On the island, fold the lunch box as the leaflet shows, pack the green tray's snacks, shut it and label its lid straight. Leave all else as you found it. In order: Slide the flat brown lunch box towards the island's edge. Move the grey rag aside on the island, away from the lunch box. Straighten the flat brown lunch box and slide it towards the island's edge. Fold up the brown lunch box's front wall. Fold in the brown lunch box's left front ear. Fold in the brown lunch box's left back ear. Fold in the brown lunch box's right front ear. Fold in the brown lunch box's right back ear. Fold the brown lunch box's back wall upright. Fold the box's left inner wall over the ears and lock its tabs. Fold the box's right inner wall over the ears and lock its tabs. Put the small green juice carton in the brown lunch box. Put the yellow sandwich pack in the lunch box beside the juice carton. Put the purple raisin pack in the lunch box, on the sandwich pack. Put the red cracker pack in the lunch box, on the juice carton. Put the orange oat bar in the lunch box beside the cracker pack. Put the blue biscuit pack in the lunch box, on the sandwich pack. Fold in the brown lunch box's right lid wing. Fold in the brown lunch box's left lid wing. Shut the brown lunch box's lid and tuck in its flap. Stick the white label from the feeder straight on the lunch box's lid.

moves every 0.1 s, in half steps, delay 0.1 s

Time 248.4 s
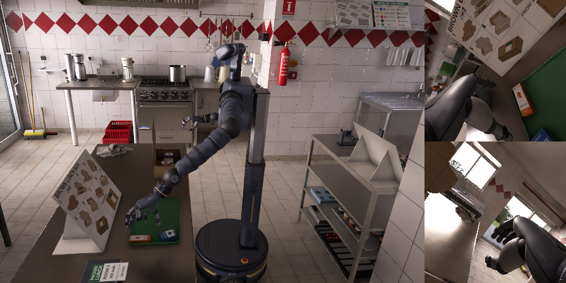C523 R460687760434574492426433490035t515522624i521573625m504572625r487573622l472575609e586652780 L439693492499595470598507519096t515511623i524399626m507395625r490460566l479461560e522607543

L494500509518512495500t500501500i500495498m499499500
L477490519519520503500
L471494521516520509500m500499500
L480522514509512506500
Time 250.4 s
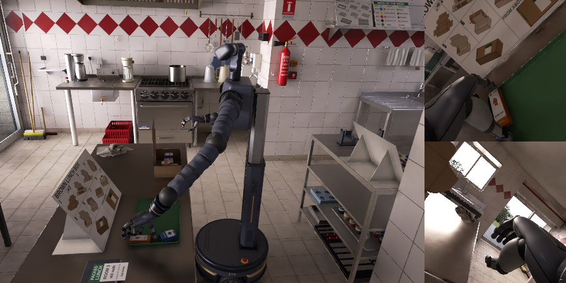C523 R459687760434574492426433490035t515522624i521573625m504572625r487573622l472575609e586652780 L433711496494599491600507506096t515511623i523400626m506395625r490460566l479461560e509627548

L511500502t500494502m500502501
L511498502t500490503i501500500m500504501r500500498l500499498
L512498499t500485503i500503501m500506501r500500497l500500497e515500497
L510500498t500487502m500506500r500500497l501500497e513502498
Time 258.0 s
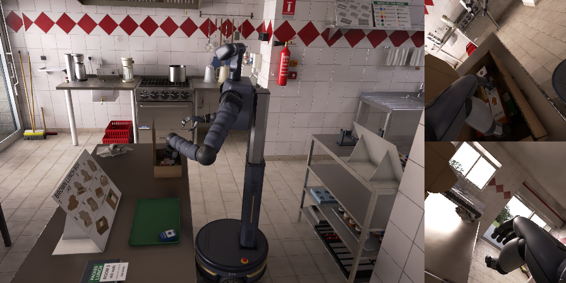C523 R460687760433574492426433490035t515522624i521573625m504572625r487573622l472575609e586652780 L447703650491600499514501401084t516501625i524403626m507402625r490457556l478458551e498649562

hold
Lt500503500i500497500m500497500
hold
Lt500503500m500497500r500502502l500501502
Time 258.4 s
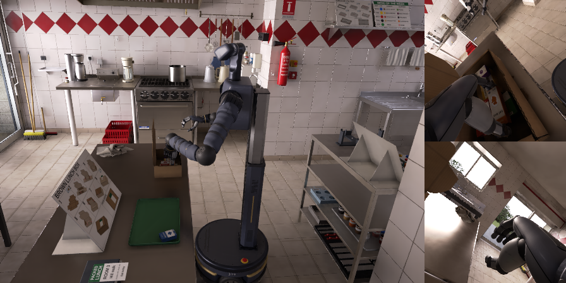C523 R460687760434574492426433490035t515522624i521573625m504572625r487573622l472575609e586652780 L447703650491600499514500401089t515504625i523399626m507400626r490457556l478458551e498649562

Lt500503500r500501504l500501503
Lt500503499i500499500r500503504l501502506
Lr500501505l501501503
Lr500500504l501502503
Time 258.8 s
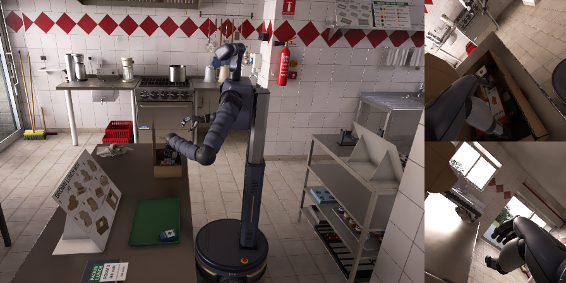C523 R459687760434574492426433490035t515522624i521573625m504572625r487573622l472575609e586652780 L447703650491600499514500401094t515507624i523398626m507398626r490460560l478460555e498649562

Lr500500504l501501503
Lr500500502
Lr500500502l500500502
Lr500500502
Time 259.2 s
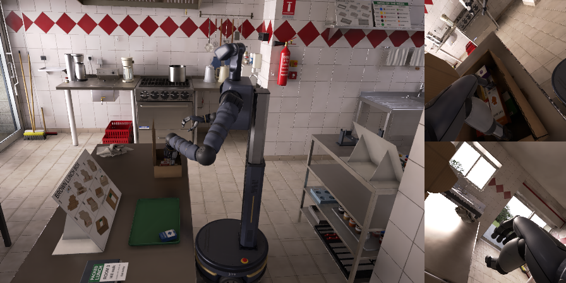C523 R459687760434574492426433490035t515522624i521573625m504572625r487573622l472575609e586652780 L447703650491600499514500401095t516508624i523399626m507398626r490460565l479461559e498648562

L502496499l500500501
L502472499
L499448498
L500446493500494500500
L501458480497488500500m500501500
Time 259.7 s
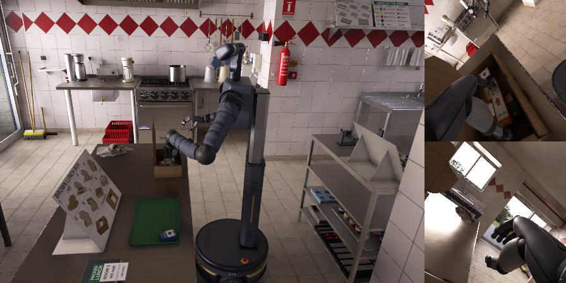C523 R459687760434574492426433490035t515522624i521573625m504572625r487573622l472575609e586652780 L447698650491600499514500401095t516508624i523399626m507398626r490460566l479461560e497646561

L503466459497478500500
L504470439497468500500i501500500
L506478425499464498500i501499500
L507486419499462498500t499499501i500501500m500501500
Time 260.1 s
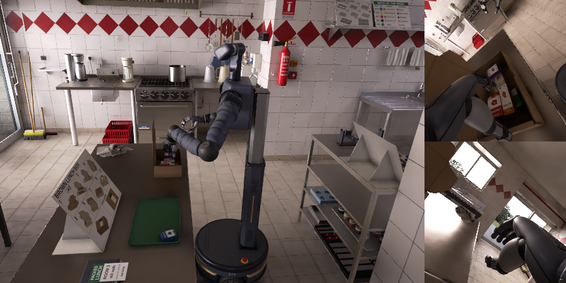C523 R459687760434574492426433490035t515522624i521573625m504572625r487573622l472575609e586652780 L448689639492600496532499405094t516508624i524399626m507398625r490460566l479461560e505636552

L506490415499462498500t500495501i500499500m500502500r500500499
L506492411500462497500t500498501i500501500r500500499
L507496402502462499500t500496501
L508498397503462500500t500492502i500503501m500504500r500500498l500499498
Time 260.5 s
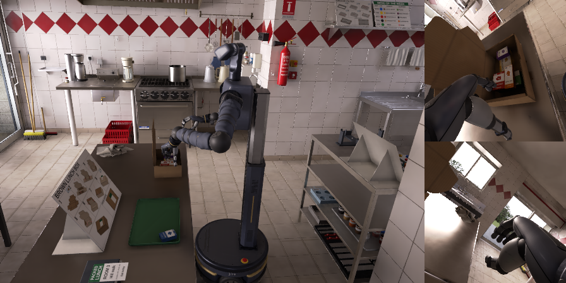C523 R459687760434574492426433490035t515522624i521573625m504572625r487573622l472575609e586652780 L449687620495600494558498419090t515505625i524400626m507400625r490460566l479461560e517616544

L509500394503464500500t500501500i500499500m500501500r500500501l501500500
L508502392502466499500t500498500i500502500m500503500r500500499l500500499
L506504391502468499500t500504498i500499499m499500500r500500501l500500501
L508504392501470502500t500501499i500500499m500501500
